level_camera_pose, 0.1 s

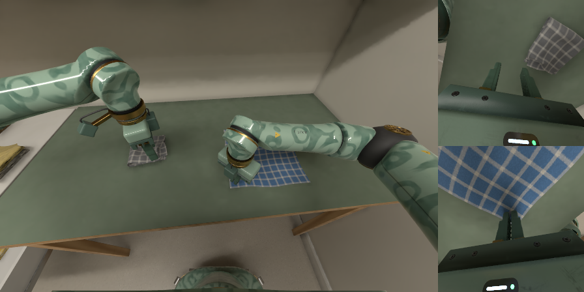R 52 439 223, -1 100 0, 77 1 -64, 4. L -194 331 261, 0 100 -1, -43 1 90, 40. Base. Head 0 50. Camera 1252, 0 77 64, 100 0 0
R513610306499600500577501436004 L451583315500600499457501590040 B500500500 E500500

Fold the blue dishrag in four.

R513608305499600500577500436007
